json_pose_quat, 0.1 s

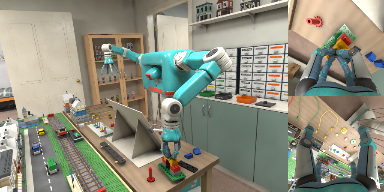R 332 -397 1153, 0 1 -100, 0 100 1, 126, tips 0 -73 123, 72 0 123, 0 72 123, -72 0 123. L 370 570 847, 8 2 -100, -3 -100 -2, 9, tips 0 10 120, 12 0 122, 0 -12 121, -12 0 121. Base. Camera 748 1149 1269, -42 -88 -22, -89 44 -8
{"right": {"position": [0.332, -0.397, 1.153], "rotation": [0.000, -0.001, 1.000, 0.005], "gripper": 0.126, "thumb": [0.000, -0.073, 0.123], "index": [0.072, 0.000, 0.123], "middle": [0.000, 0.072, 0.123], "ring": [-0.072, 0.000, 0.123]}, "left": {"position": [0.370, 0.570, 0.847], "rotation": [0.010, -0.999, 0.013, -0.042], "gripper": 0.009, "thumb": [0.000, 0.010, 0.120], "index": [0.012, 0.000, 0.122], "middle": [0.000, -0.012, 0.121], "ring": [-0.012, 0.000, 0.121]}, "base": [0.000, 0.000, 0.000]}

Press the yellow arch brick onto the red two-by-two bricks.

{"right": {"position": [0.333, -0.397, 1.153]}, "left": {"position": [0.370, 0.570, 0.867], "rotation": [0.010, -0.999, 0.009, -0.041], "gripper": 0.000, "thumb": [0.000, 0.014, 0.121], "index": [0.010, 0.000, 0.120], "middle": [0.000, -0.010, 0.119], "ring": [-0.011, 0.000, 0.120]}}
